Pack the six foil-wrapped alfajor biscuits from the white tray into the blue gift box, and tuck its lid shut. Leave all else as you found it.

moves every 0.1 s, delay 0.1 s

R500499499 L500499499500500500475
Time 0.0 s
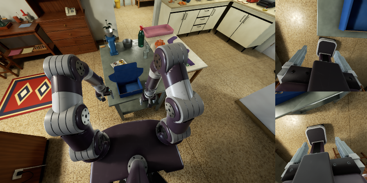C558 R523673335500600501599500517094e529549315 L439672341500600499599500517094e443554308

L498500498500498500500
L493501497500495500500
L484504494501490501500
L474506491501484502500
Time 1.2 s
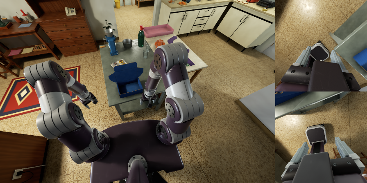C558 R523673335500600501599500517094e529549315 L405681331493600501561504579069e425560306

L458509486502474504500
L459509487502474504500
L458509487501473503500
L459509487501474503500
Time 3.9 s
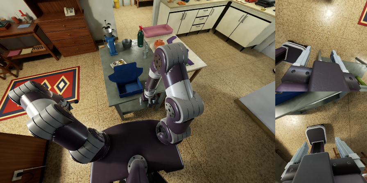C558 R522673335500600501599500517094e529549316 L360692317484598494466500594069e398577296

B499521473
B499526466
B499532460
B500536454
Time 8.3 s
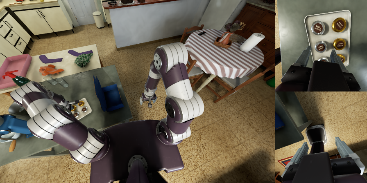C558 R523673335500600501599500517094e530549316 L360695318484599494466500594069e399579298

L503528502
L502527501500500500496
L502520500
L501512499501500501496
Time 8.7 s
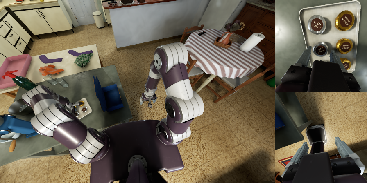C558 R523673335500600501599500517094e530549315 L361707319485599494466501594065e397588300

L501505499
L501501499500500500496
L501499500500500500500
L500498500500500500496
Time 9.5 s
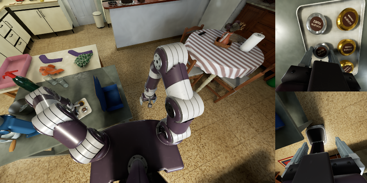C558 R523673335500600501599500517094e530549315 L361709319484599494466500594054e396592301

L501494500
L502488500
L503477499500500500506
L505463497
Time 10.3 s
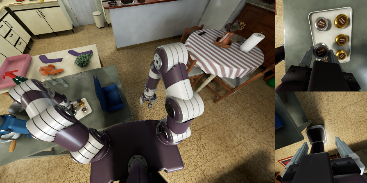C558 R523673335500600500599500517094e530549315 L366691317483598494466499594053e403574297

L546467481497499498500
L547469481496499498500
L548469481496499498500
L548469481496499498500
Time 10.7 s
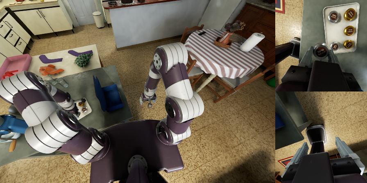C558 R523673335500600500599500517094e529549316 L384676310484598490465503594053e416558291

L549469481497499497500
L548469481497499497500
L549470482497499498500
Re500500499 L551472485497499498500e531475481
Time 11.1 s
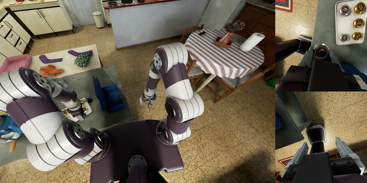C558 R523673335500600500599500517094e529549316 L406661302486598486464508593053e431546283

L553475490497499497500
L555480496497499497500
L557486503
L557491510
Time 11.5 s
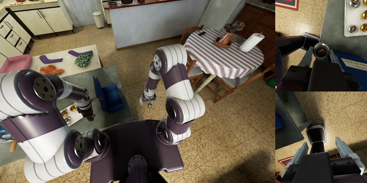C558 R523674335500600501599500517094e529550316 L427653299486597482463512592053e445539274

L552499519
L543508530
L529517540501500498500
L513524547503501499500
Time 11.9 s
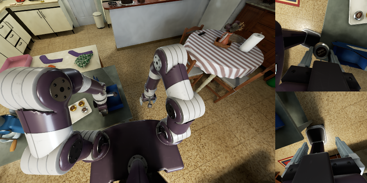C558 R523674335500600501599500517094e529550316 L446654308487597481463512592053e452539279

L499529549504501500500
L489530548505500501500
L485530547505500501500
L484530547505501501500
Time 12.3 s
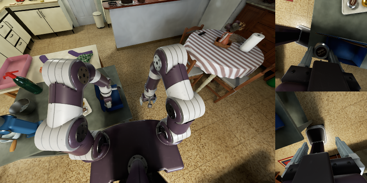C558 R523674335500600501599500517094e529550315 L445666328487598485463509593053e452549297

L483530547505501502500
L483530548505501502500
L484528546505501502500
L486526542504501502500
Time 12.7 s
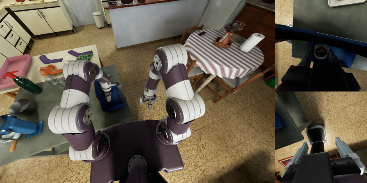C558 R523674335500600501599500517094e529550315 L439677345485598489464505593053e449563313

L488521534504501501500
L492514523
L495507513
hold
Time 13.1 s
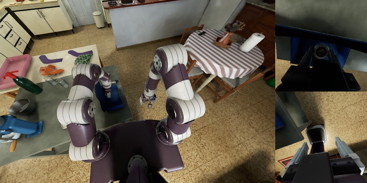C558 R523674334500600501599500517094e529550315 L434686360484598493465501594053e447575321

L500500500
hold
hold
hold
hold
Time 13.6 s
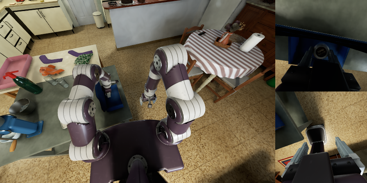C558 R523674335500600501599500517094e529550315 L434687361484598494465500594053e446576322

L499500499
hold
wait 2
L499504498
L498512497
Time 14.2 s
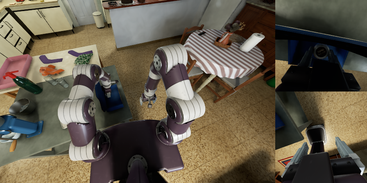C558 R523674335500600501599500517094e529550315 L434687361484598494465500594053e446576322

L496525496
L495535496
L496541497
L498540498
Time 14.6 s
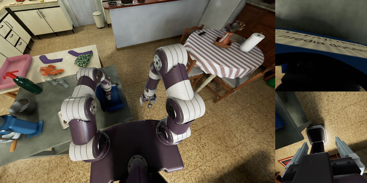C558 R523674335500600501599500517094e529550315 L432699360484598493465501594053e445583325

L499530498
L500518499501500501510
L501508499501500501507
hold
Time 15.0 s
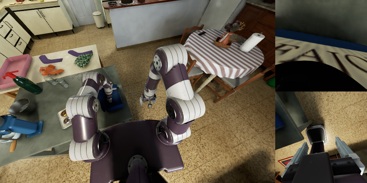C558 R523674334500600501599500517094e529550315 L432711360483598494465500594063e444594327

hold
hold
hold
L501493500
L502484500
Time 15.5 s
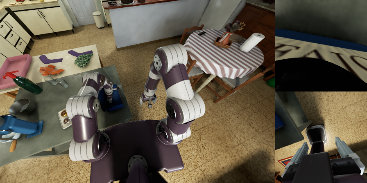C558 R523674334500600501599500517094e529550315 L432711360483598494465500594060e445595327

L504470501
L507459501
L509451498
L510449492499500499500
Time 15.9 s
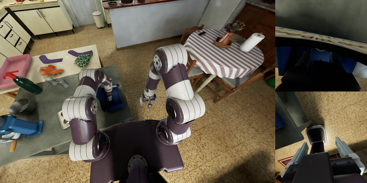C558 R523674334500600500599500517094e529550315 L433700360483598495465499594060e446585325

L512455479498500499500
L513462464497500499500
L515467455496499498500
L515469451495499498500
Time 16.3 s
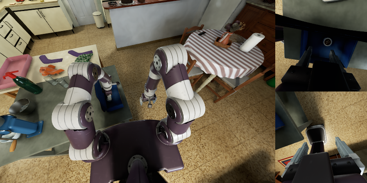C558 R523674334500600500599500517094e529550315 L439680350484598493465501594060e449568316

L515471451495500498500
L515471450495499498500
L514471450495499498500
L512471449495499498509
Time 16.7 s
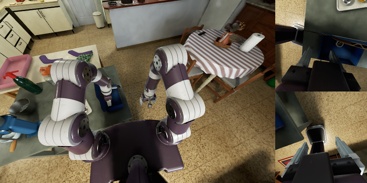C558 R523674335500600500599500517094e529550315 L444669333486598488465506593060e452554302

L502472449
L490475450496499499500
Re500500499 L473482456496500499500e487481470
Re500500498 L459489464497500499500e483486481
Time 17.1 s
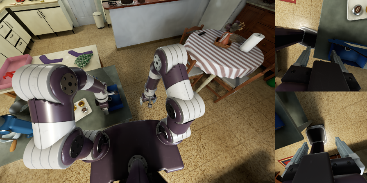C558 R522674335500600500599500517094e529550316 L444657310488598484464511593069e451543285

L450497474
L446504482
L444510492499500502500
L446516501501500503500
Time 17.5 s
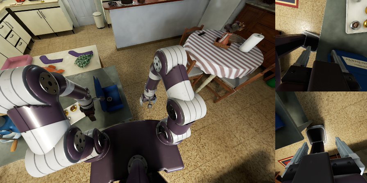C558 R523675335500600501599500517094e529551315 L426657301491598483464513592069e443540279

L450523511
L455528519502501503500
L460531526503501503500
L464533530504501503500
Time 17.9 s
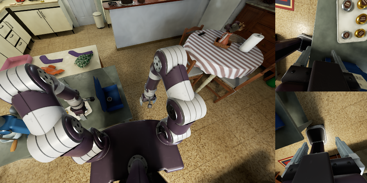C558 R523675335500600501599500517094e530551315 L404668306489598485464511593069e430548288

L466533532504501503500
L467534532504501503500
L467534532504501502500
L467533532504501502500
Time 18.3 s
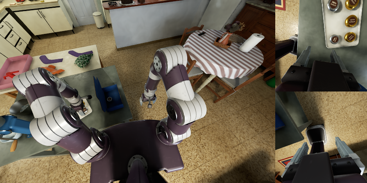C558 R523675335500600501599500517094e530551315 L390682320487598489465506593069e418562299

L469531530504501502500
L473528527504500502500
L480520520503500502500
L487512512
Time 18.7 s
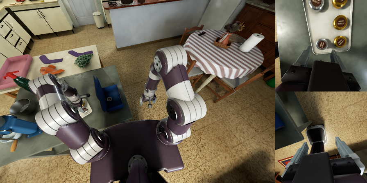C558 R523675335500600501599500517094e530551315 L378695332486599493465502594069e410578307

L494505505502501502500
hold
hold
L501499500
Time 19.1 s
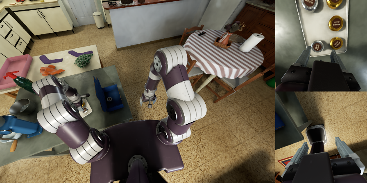C558 R523675335500600501599500517094e530551315 L375697334484599494466500594069e408582308

hold
hold
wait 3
Re502502495 L503504497
L505511495
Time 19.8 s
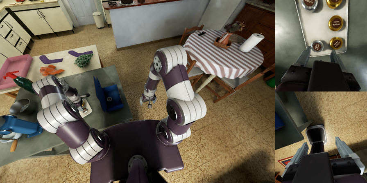C558 R523675335500600501599500517094e530551315 L375697334484599495466500594069e408582309

L506521493
L505527493500500500496
L504526495
L502518498500500500496
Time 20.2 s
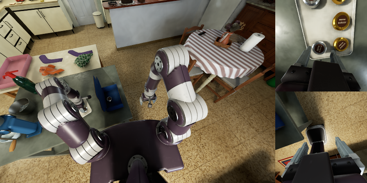C558 R523673335500600501599500517094e530550314 L377704332484599494466500594065e407586309

L501508499
L501502499501500500496
hold
L501498499500500501496
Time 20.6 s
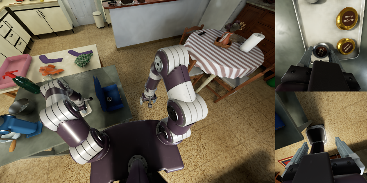C558 R523673335500600501599500517094e530550313 L377709331485599494466500594057e407591310

hold
L500499499500500500496
L501499499
L501499499500500500496
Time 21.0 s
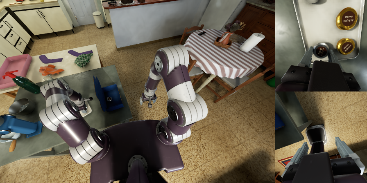C558 R523673335500600501599500517094e530550313 L377709331484599494466500594053e407591310

hold
L501498499
L500492499
L500485499
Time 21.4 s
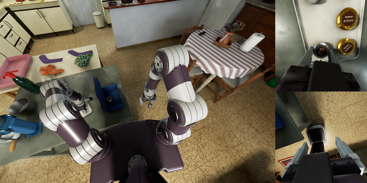C558 R523673335500600501599500517094e530550313 L377709331484599494466500594053e407591310

L502472498500500500506
L505460496
L511453489499500500500
L519453481498499499500
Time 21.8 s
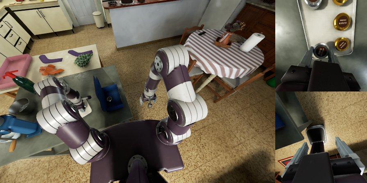C558 R523673335500600500599500517094e530550313 L378699331484599495466499594053e409581307

L526456474497499499500
L531461470496499498500
L533465467496499498500
L533466467496499498500
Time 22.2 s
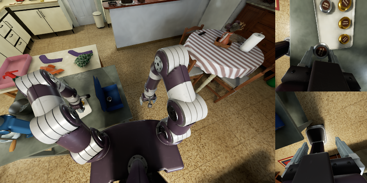C558 R523673335500600500599500517094e530550314 L387681321484598492465502594052e417563299

L533466466496499498500
L534466466495499498500
L535466468496499498500
L537467470496499498500
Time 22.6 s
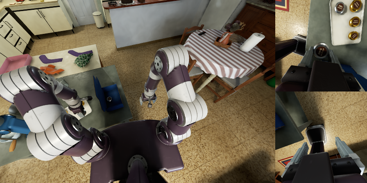C558 R523673335500600500599500517094e530550314 L401667308486598487464507593052e428549288

Re500500499 L542470475496499498500e529475473
L547474482496499498500
L551480491
L554486500
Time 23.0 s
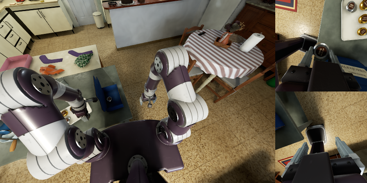C558 R523674335500600501599500517094e530551314 L417655298487598483464511592052e441540276

L555493509
L554499518
L547508527
L538516534501500498500
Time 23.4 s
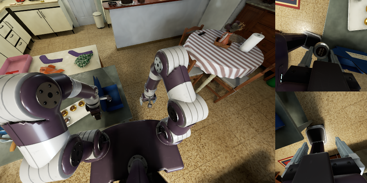C558 R523674335500600501599500517094e530551314 L439651301486597482463512592052e450538274

L524526540503500499500
L510532543504500500500
L497536543505501500500
L490536542506501501500
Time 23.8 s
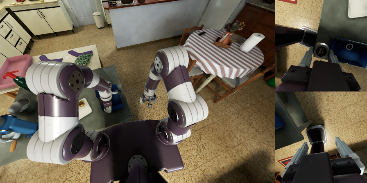C558 R522674335500600501599500517094e530551313 L449661317487598483463511592052e454546291

L487536540506501501500
L487536540505501502500
L488534537505501502500
L489530533505501502500
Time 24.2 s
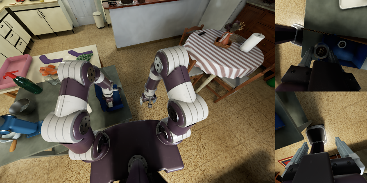C558 R523674335500600501599500517094e530551313 L445677334485598489464506593052e452559307

L492521525504501501500
L495513515
L498505507
L499501502
